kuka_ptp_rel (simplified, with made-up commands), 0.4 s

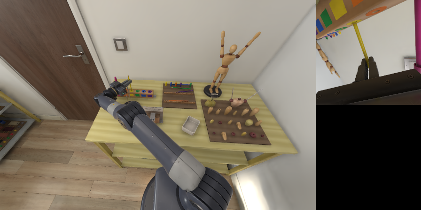R joints -52 83 25 -91 86 -72, 657 403 141, 83 -56 0, 56 83 0, 6. Torso joints 441. Base. Head 4 50. Camera 18 161 662, 64 4 -77, 7 -100 0

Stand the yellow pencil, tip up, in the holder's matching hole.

PTP_REL {A1 0.00, A2 1.90, A3 -0.87, A4 -0.06, A5 0.03, A6 1.03}
GRIP(0.0)
